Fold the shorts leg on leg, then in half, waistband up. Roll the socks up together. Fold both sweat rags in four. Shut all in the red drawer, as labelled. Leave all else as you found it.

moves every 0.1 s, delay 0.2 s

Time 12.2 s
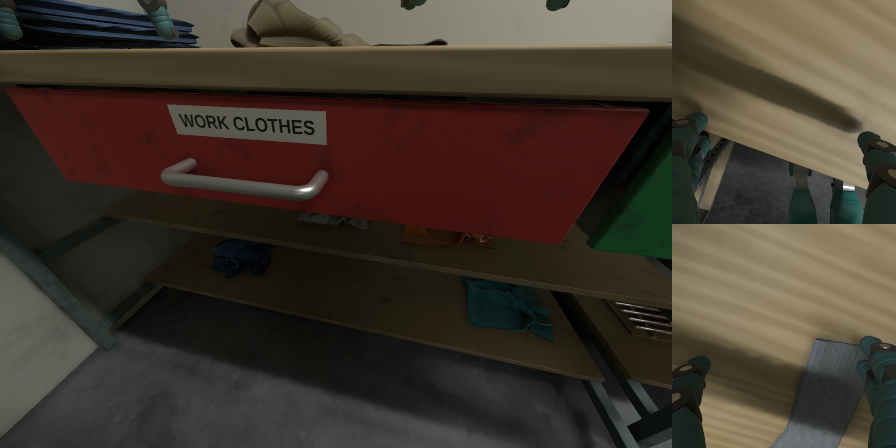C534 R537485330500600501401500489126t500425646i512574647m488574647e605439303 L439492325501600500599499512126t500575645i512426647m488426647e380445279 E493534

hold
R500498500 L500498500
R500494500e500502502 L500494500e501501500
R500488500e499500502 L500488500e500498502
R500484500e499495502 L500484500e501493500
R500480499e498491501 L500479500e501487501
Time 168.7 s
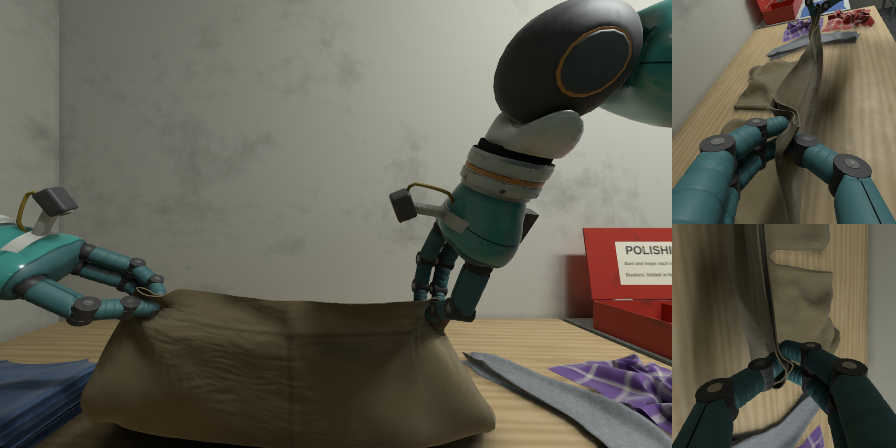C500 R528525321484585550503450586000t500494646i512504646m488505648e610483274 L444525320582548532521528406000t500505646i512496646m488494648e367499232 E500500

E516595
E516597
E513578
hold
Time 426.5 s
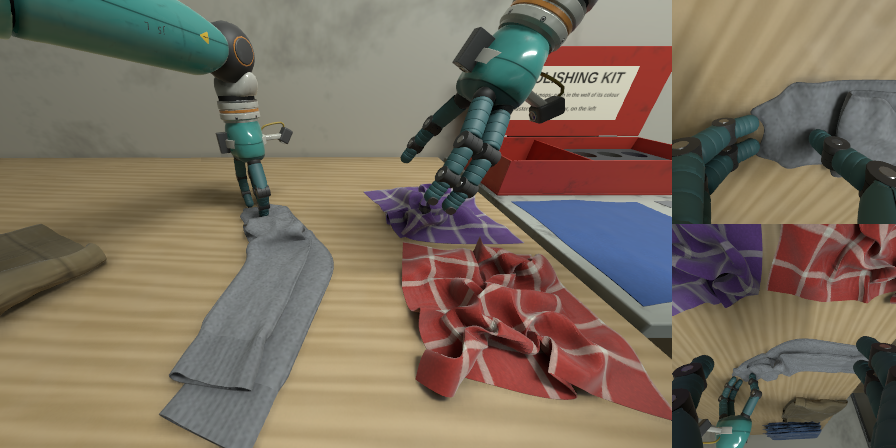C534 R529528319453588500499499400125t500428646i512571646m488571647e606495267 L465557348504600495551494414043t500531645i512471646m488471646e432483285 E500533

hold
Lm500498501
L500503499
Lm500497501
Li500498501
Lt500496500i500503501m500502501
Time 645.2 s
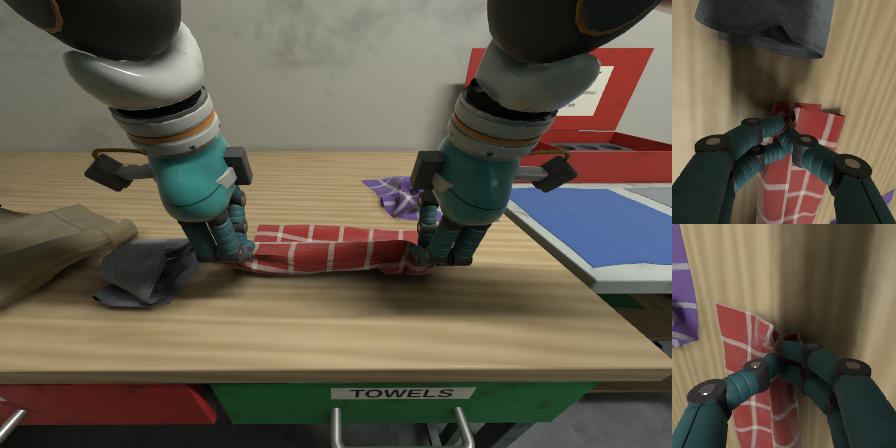C533 R530546308500595532500532405000t500491644i512505645m488503646e601474278 L471547308498595533494467594000t500504645i512492647m488496643e423435282 E500533

R500509485 L500510486501502501500
R500507485 L500508486501503501500
R500505488 L500506488
R500504491 L500505491500502500500
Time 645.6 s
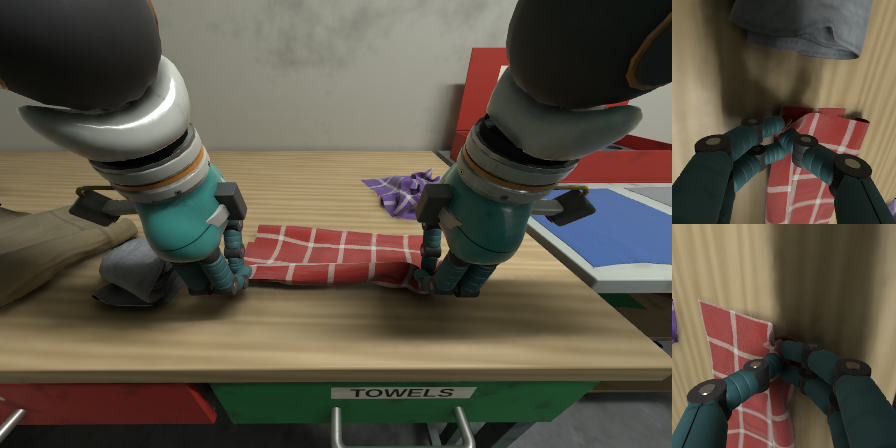C532 R530550302500594534500534406000t500491644i512505645m488503646e602477278 L471551302499594534497466594000t500504645i512492647m488496643e424438284 E500533

R500502495 L500502495
hold
hold
hold
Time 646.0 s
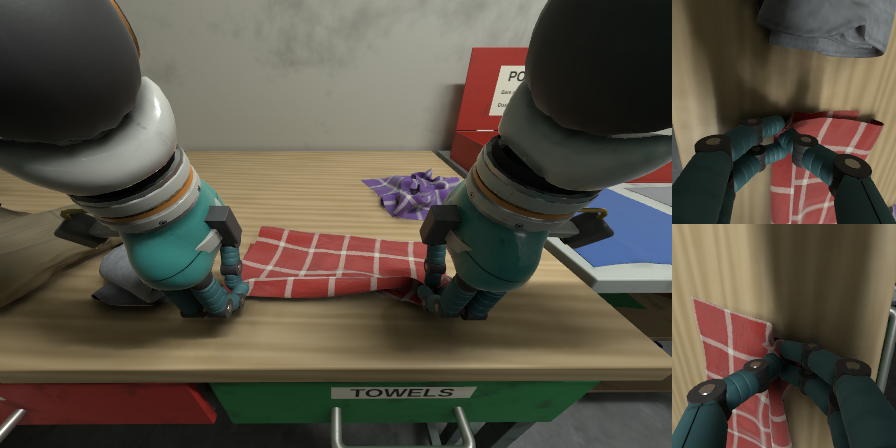C532 R530551298500594534500534406000t500491644i512505645m488503646e602478278 L471553298500594535500465594000t500504645i512492647m488497643e423440284 E500533

hold
R500496502498500500500 L500496502498500500500
R500490503496500500500 L500490503496500500500e493491495
R500485504494500500500 L499484504493500500500e489488492
R500481505492500500500 L499481504491500500500
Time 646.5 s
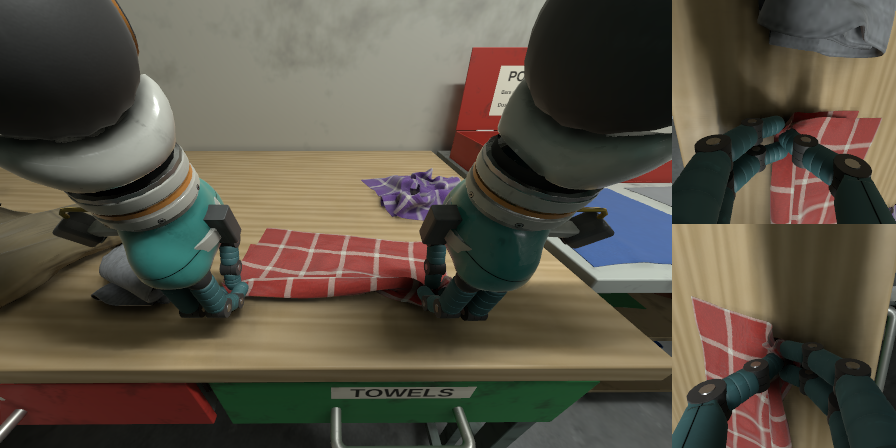C533 R529551299500594533500533406000t500491644i512505645m488503646e602478278 L471552298500594533500467594000t500504645i512492647m488497643e423439284 E500533

R500479504492500500500 L500478504491499500500
R500479503492500500500 L500477502492498500500
R500478501492500500500 L500477501493497499500
R500477501493500500500 L500478500493496499500
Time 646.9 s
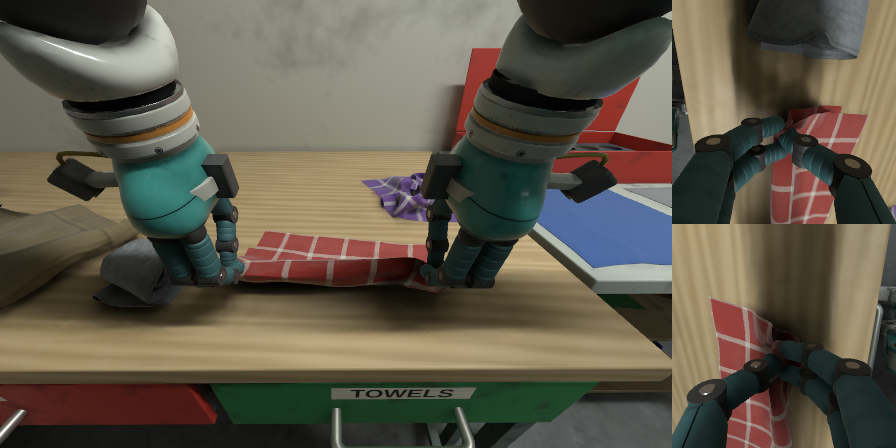C534 R530549300500597523500523403000t500491644i512505645m488503646e602477278 L471549300500597523500477597000t500504645i512492647m488497643e420438280 E500533

R500478501493500499500 L500478501493496500500
R500478501493500499500 L500478501493496500500
R500478500494500500500 L500478500493495500500e495491493
R500478500495500500500 L500478499494495500500e495491493
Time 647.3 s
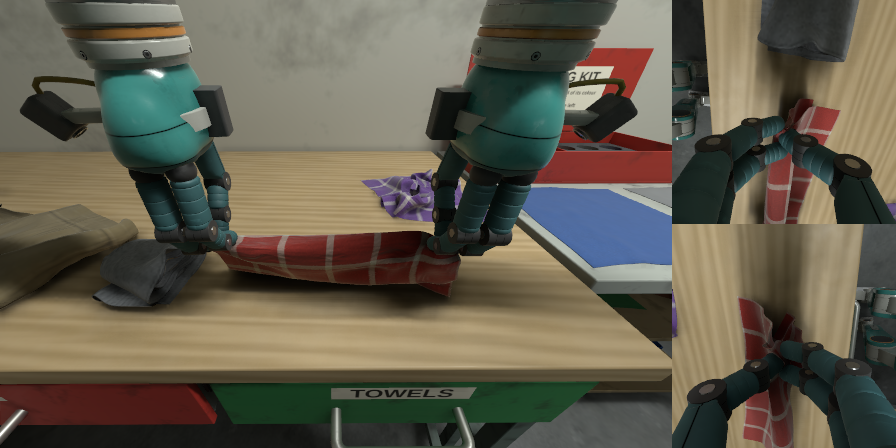C532 R530534300500599512500512401000t500491644i512505645m488503646e602466279 L471534300500599512494488599000t500504645i512492647m488497643e417427277 E500533

R500479498495500500500 L500478497495495499500e495492493
R500480496496500500500 L499480495495495499500
R500483495497500500500 L500483495497496500500
R500487495498500500500 L500488496498497500500
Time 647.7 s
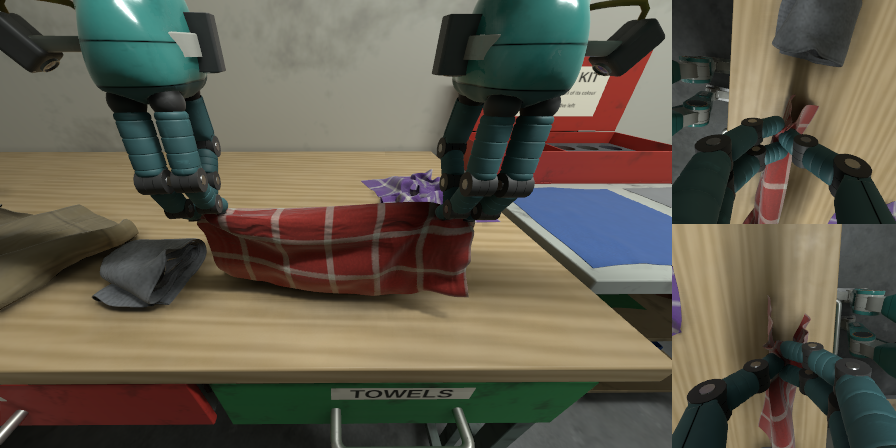C534 R529528299500600503500503400000t500491644i512505645m488503646e601465278 L471529299500600503486498599000t500504645i512492647m488497643e413428273 E500533

L500494497
hold
R500500500 L500500500
hold
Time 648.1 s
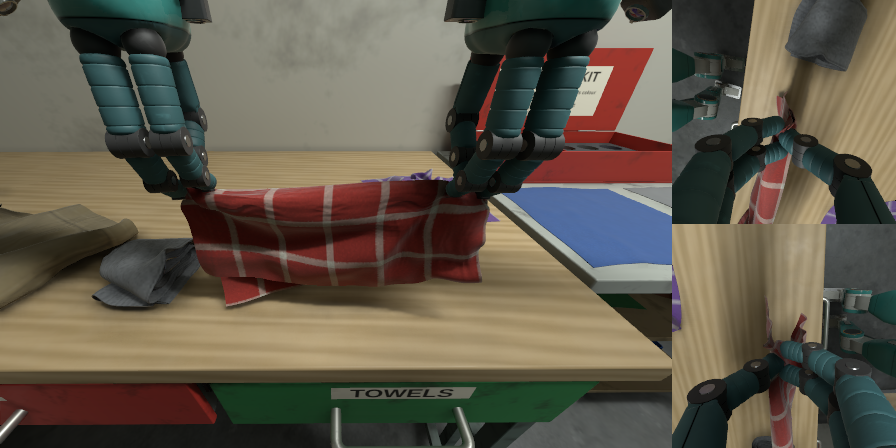C532 R529518298500600501500501400000t500491644i512505645m488503646e601458279 L471519298500600500482500598000t500504645i512492647m488497643e412421271 E500533

hold
hold
hold
hold
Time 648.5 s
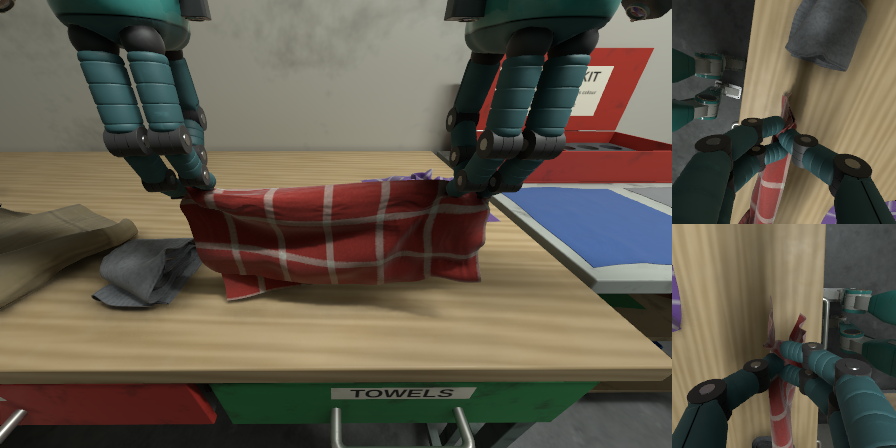C533 R529518298500600500500500400000t500491644i512505645m488503646e601458279 L471519298500600500483500598000t500504645i512492647m488497643e413421271 E500533

hold
hold
hold
hold
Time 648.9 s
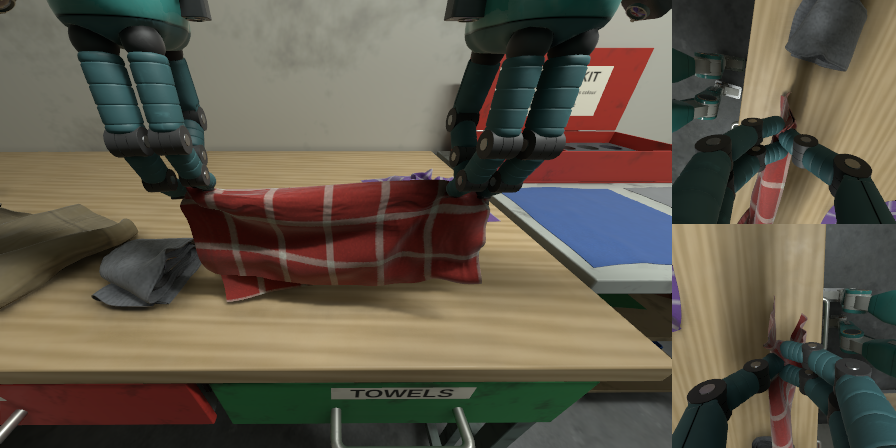C533 R529518298500600500500500400000t500491644i512505645m488503646e601458279 L471519298500600500483500598000t500504645i512492647m488497643e413421271 E500533

hold
hold
hold
hold
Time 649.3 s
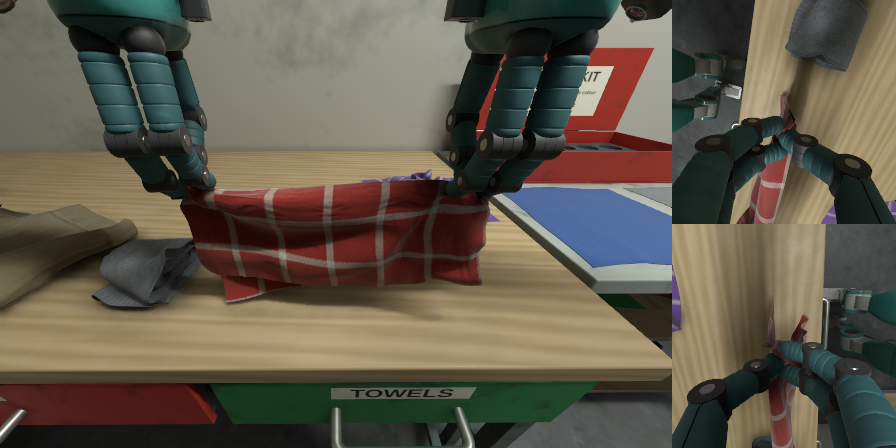C533 R529518298500600500500500400000t500491644i512505645m488503646e601458279 L471519298500600500483500598000t500504645i512492647m488497643e413421271 E500533

hold
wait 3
R501504502 L500503502
R501507504 L500507504
R501511507499500500500 L500511507
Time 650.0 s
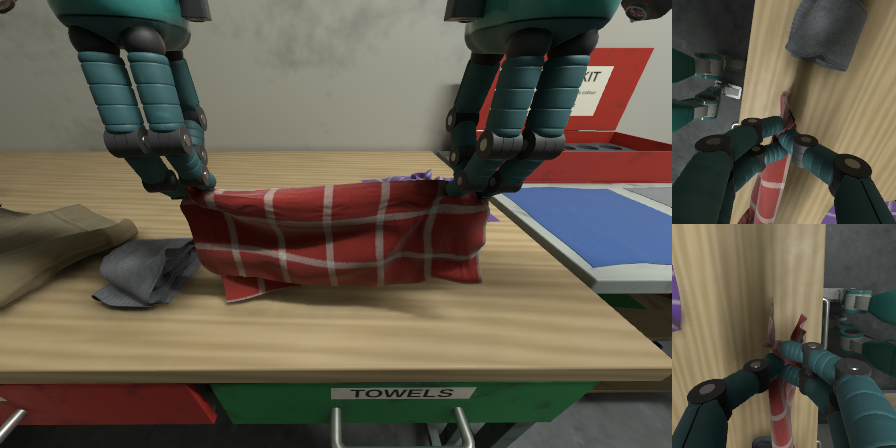C533 R529519298500600501500501400000t500491644i512505645m488503646e601458279 L471519298500600500483500598000t500504645i512492647m488497643e413421271 E500533

R500514509 L500512509
R500515510499501500500 L499513510499501500500
R500513511499501500500 L499513511
R500512512499500500500 L500513512499501500500
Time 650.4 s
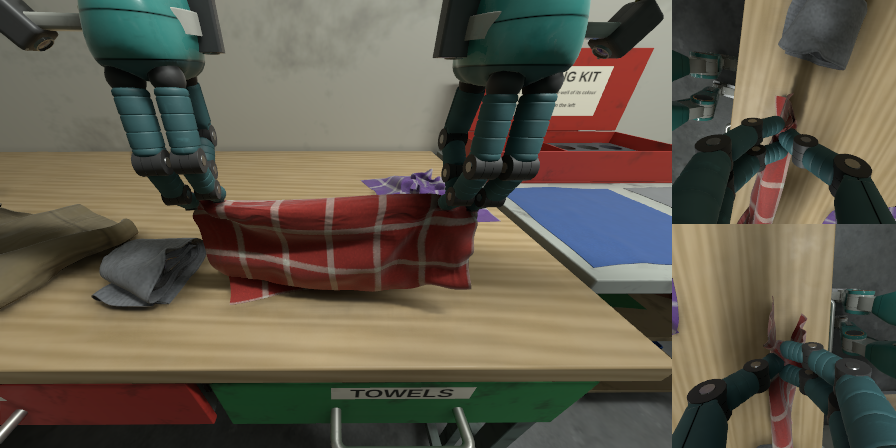C533 R530524301500600499500499400000t500491644i512505645m488503646e601461279 L471524301500600500483500598000t500504645i512492647m488497643e414424274 E500533

R500512513498500500500 L500512513498501500500
R501513514498500500500 L500512514498501500500
R501513514498500500500 L500512514498501500500
R500512513e493503503 L500512513498501500500
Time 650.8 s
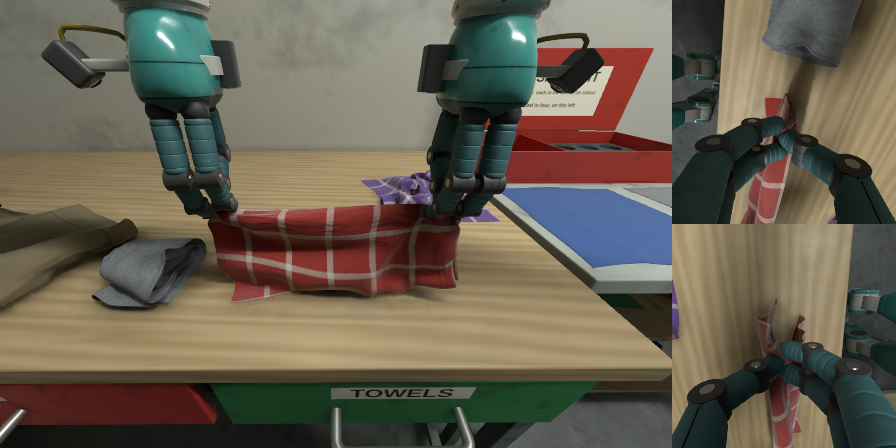C532 R530529306500600496499496400000t500491644i512505645m488503646e599465280 L471529306500600497484503599000t500504645i512492647m488497643e415429277 E500533

R500511513499500500500 L500512513499502500500
R500511513499500500500 L500511513499502500500
R500513513498500500500 L499512513498502500500
R500512513 L500512513498502499500
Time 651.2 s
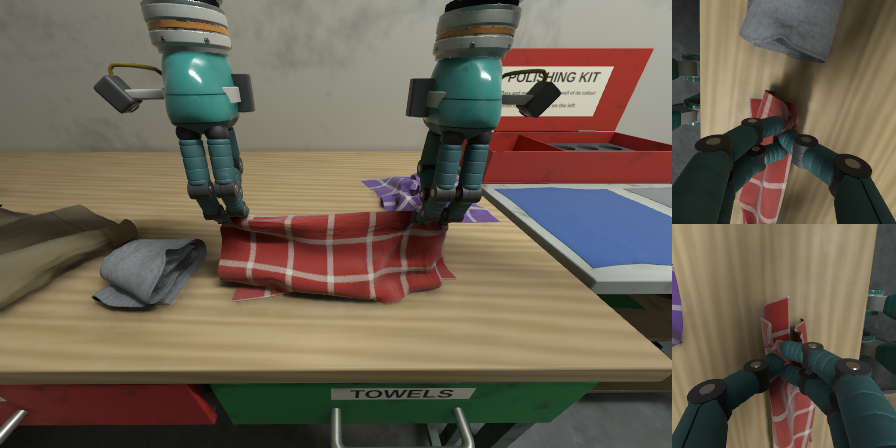C534 R530540312500600494499494400000t500491644i512505645m488503646e596472281 L471540312500600495487505599000t500504645i512492647m488497643e418440281 E500533

R500511513499500500500 L500512513499502499500
R500511513499500500500 L500512513499502500500
R500512513499500500500 L500512513499502500500
R501512513499500500500 L499512513499502500500
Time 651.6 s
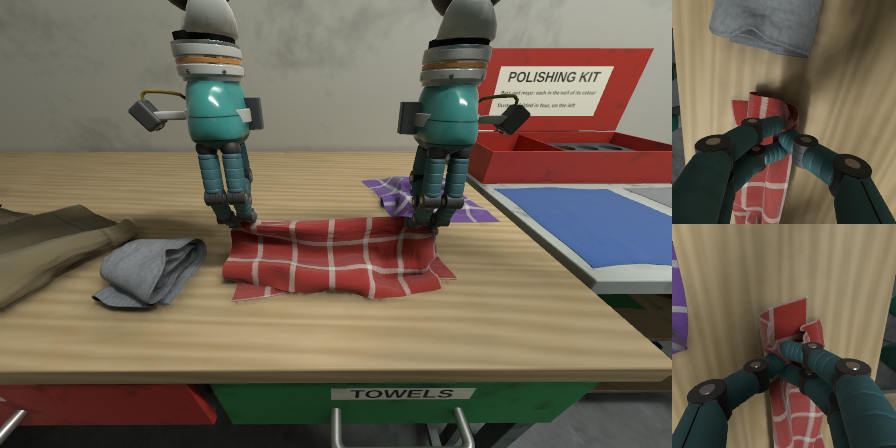C534 R530545318500600492499492400000t500491644i512505645m488503646e592476283 L471545318501600492490508599000t500504645i512492647m488497643e420447283 E500533

R500511513499500500500 L499512513499502500500
R500511513498500500500 L500512513498502500500
R500512513 L500513513498503500500
R501512513498500500500 L500513513498504500500
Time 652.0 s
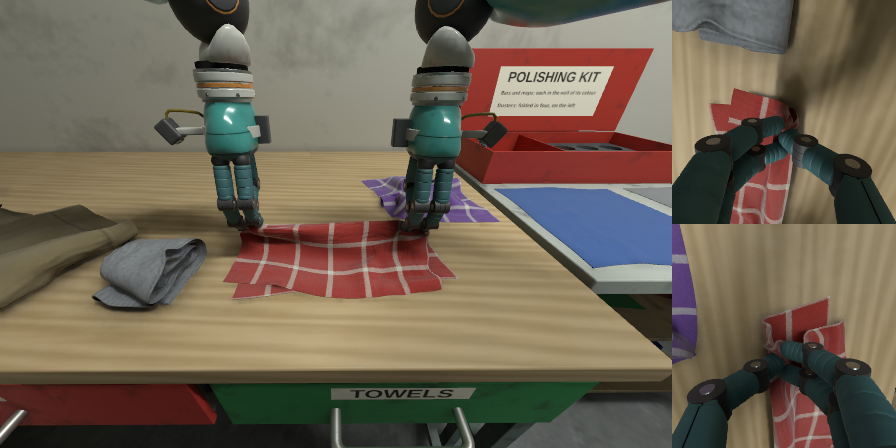C534 R530550323500599489500489401000t500491644i512505645m488503646e588479284 L471551324501599490493510599000t500504645i512492647m488497643e422453286 E500533

R501511512 L500512512498504500500
R500509509499500500500 L500510510499503500500
R500507507 L500507507500502500500
hold
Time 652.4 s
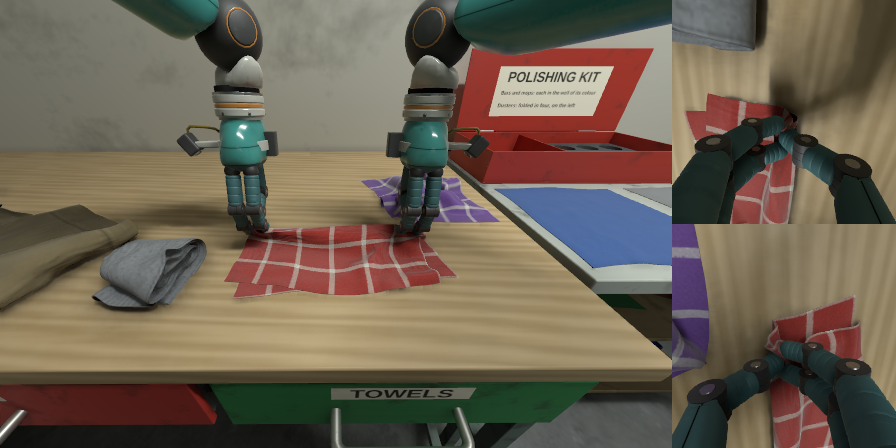C534 R530555328500599486500486401000t500491644i512505645m488503646e583483286 L471556329500599486499514599000t500504645i512492647m488497643e427461288 E500533

L499501501
L499500501500500500500
hold
hold
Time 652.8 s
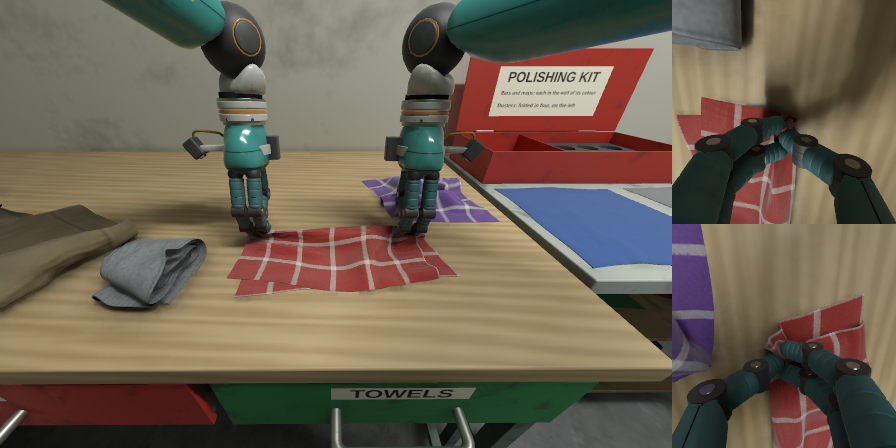C534 R530556330500599486500486401000t500491644i512505645m488503646e581484286 L471557330500599486500514599000t500504645i512492647m488496643e428463288 E500533

Lt500481489
Lt500490493i500510495m500501499
Lt500506499i500496499m500489502
Lt500518501i500486500m500482503
Lt500520501i500483500m500481503
Li500487501m500487502
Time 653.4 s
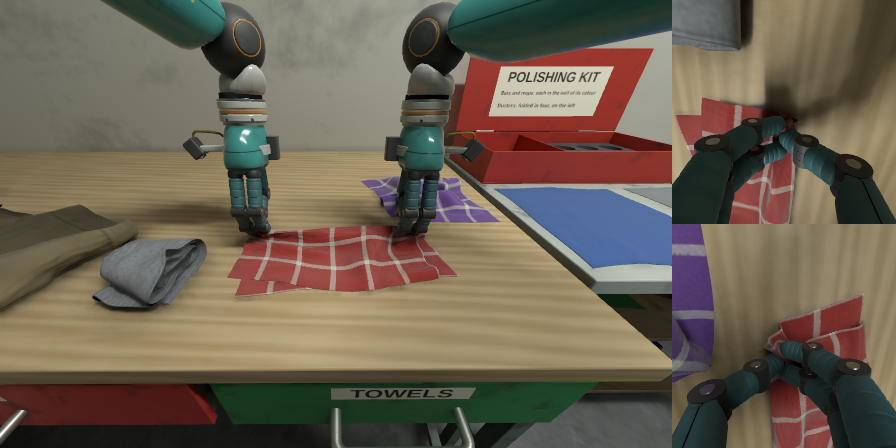C534 R530556330500599486500486401000t500491644i512505645m488503646e581484286 L471557330500599486500514599000t500505644i512492646m488494643e428463289 E500533

Lt500507500i500494500
Lt500502500m500496500
Lm500498500
L500499499t500499500m500499500
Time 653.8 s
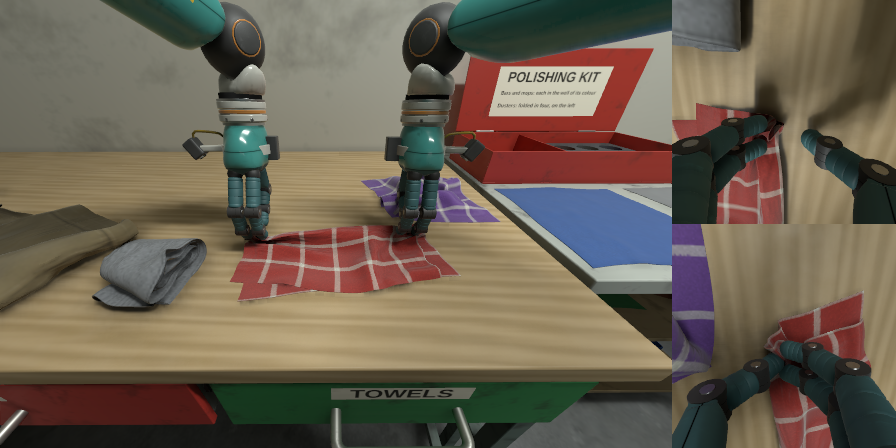C534 R530556330500599486500486401000t500491644i512505645m488502646e581484286 L471557330500599486500514599031t500525645i512477646m488476646e428463288 E500533

Lm500501500
L500499500
L500498500
L500495500
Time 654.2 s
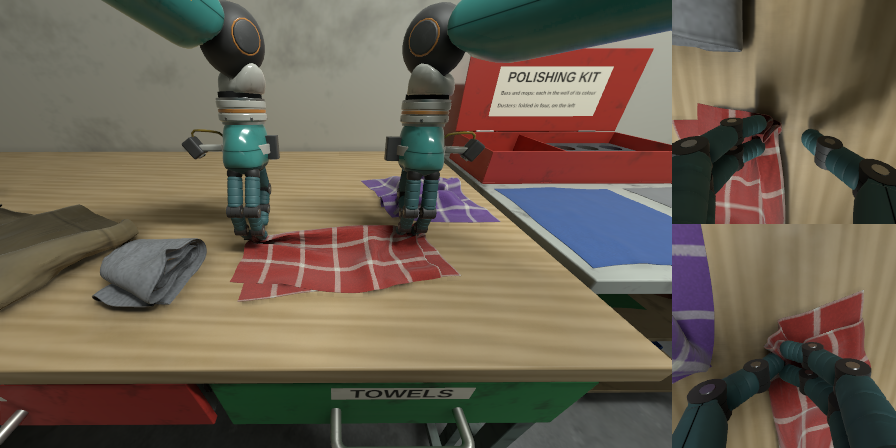C534 R530556330500599486500486401000t500491644i512505645m488502646e581484286 L471557330500599486500514599031t500524645i512477646m488476646e428463288 E500533

L500492500
L500490499
L500489499
L499490499
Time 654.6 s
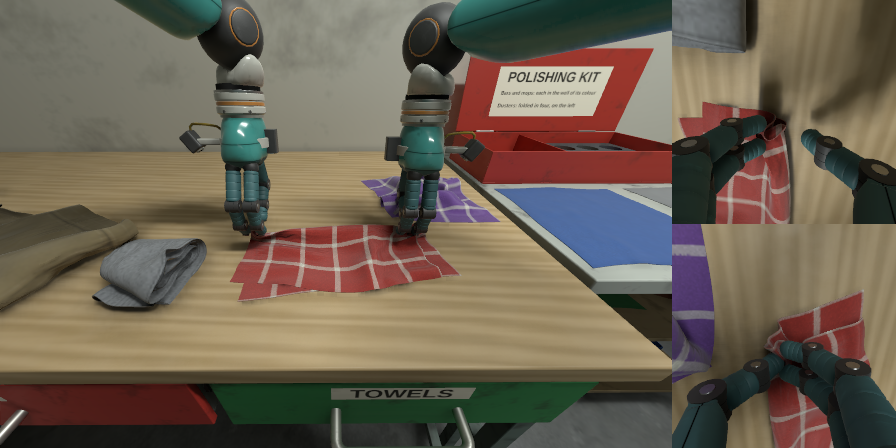C534 R530556330500599486500486401000t500491644i512505645m488502646e581484286 L471555330500599486500514599030t500524645i512477646m488477646e427462288 E500533

L499491499
L498492495499500500500
L497494488498500500500
L495495481498500500500
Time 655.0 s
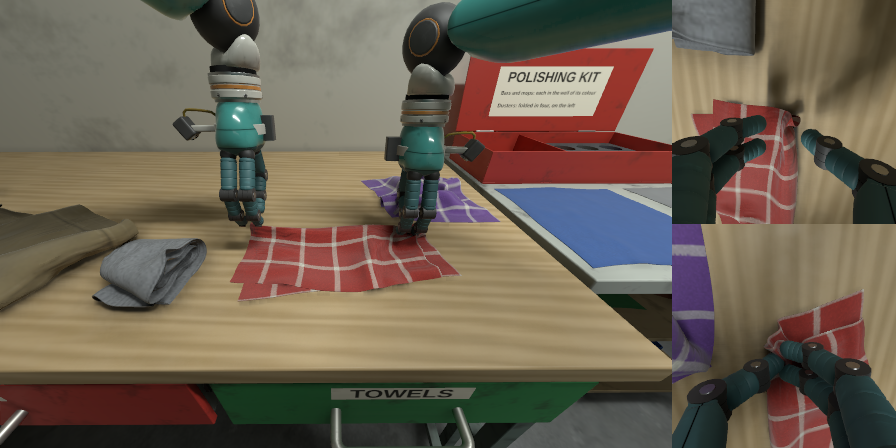C534 R530556330500599486500486401000t500491644i512505645m488502646e581484286 L471550329500599486500514599030t500524645i512477646m488477646e426459288 E500533

L494496477498500500500
L495497476498500500500e490487495
L496500477498500500500
L497502478498500500500
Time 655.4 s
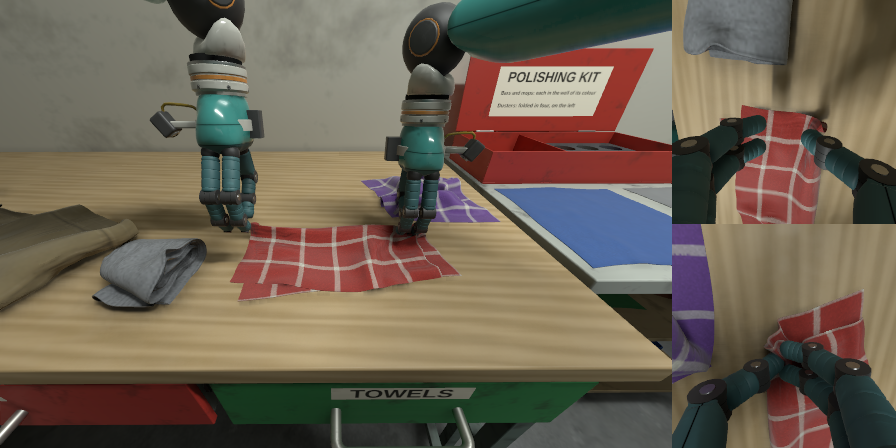C534 R530556330500599486500486401000t500491644i512505645m488502646e581484286 L468548319500599483500517599030t500524645i512477646m488477646e420453285 E500533

L497504479498500500500
L497505479497500500500
R500500501 L498506481
L499504488
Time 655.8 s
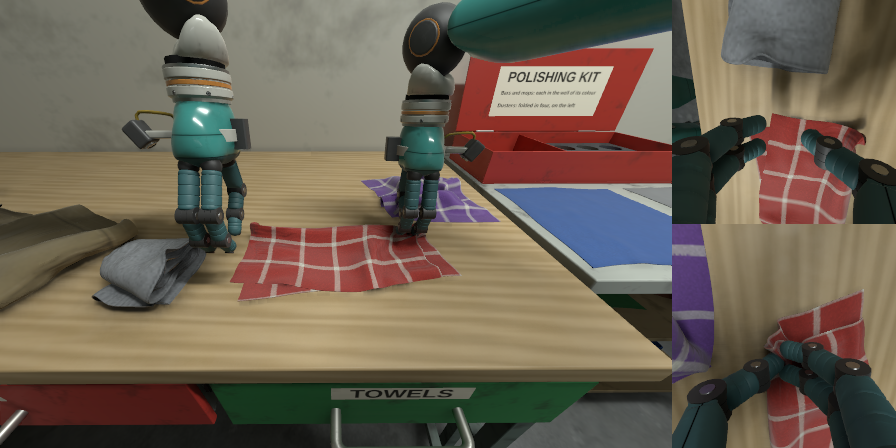C534 R530556330500599486500486401000t500491644i512505645m488502646e581484286 L467549311500598481500519598030t500524645i512477646m488477646e418451284 E500533

R500500500
L500500500
hold
L500501499
L501504497
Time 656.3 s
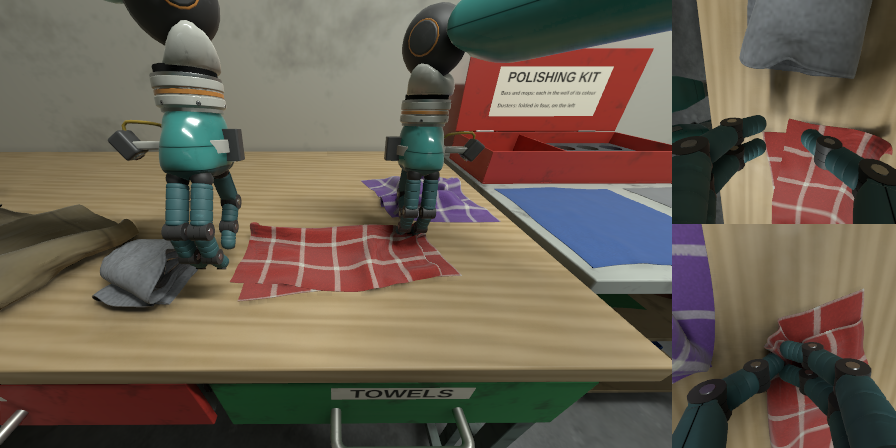C534 R530556330500599486500486401000t500491644i512505645m488502646e581484286 L467550307500598479500521598030t500524645i512477646m488477646e416451283 E500533

L502508494501501500500
L502510493502501500500
L502510493503500500500
L502510493
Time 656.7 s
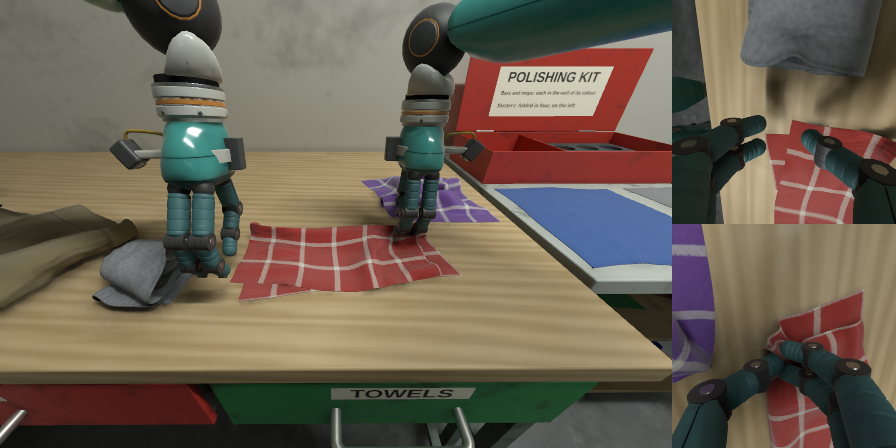C534 R530556330500599486500486401000t500491644i512505645m488502646e581484286 L467553305500598480501520598030t500524645i512477646m488477646e416451284 E500533

L502509493502500500500
L501506495
hold
hold
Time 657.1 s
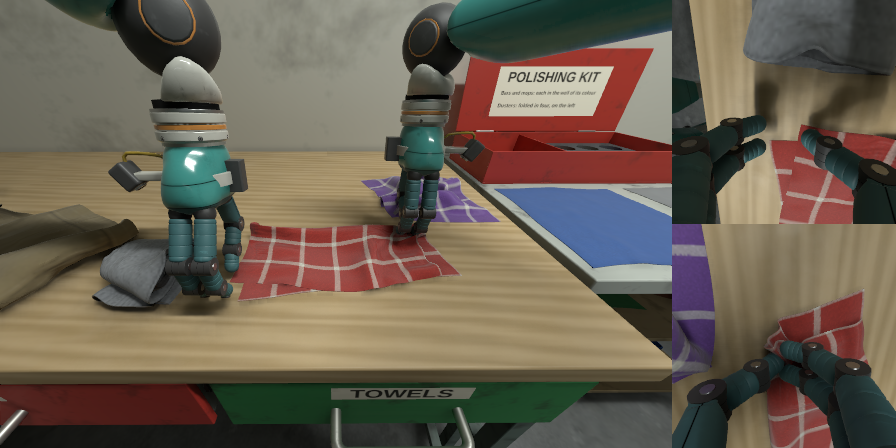C534 R530556330500599486500486401000t500491644i512505645m488502646e581484286 L468557302500599483501517599030t500524645i512477646m488477646e417452284 E500533

hold
L500501500
L500502500
L500503500
hold
L500502501
